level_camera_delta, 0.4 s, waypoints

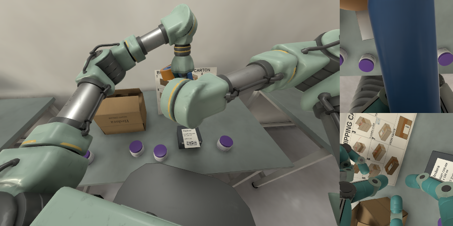R 71 285 331, 17 65 74, -15 76 -63, 29, tips 0 -22 147, 20 11 147, -19 11 147. L 56 293 429, 7 99 -11, 81 1 58, 24, tips 0 0 139, -33 20 85, 18 12 95. Base. Head 14 45. Camera 591, 0 71 70, 100 0 0

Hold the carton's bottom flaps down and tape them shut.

R498501502500500500499t500500500i500500500m500501500 L497499502502500500484t500491495i549471430m460471429 B504566566 E500500
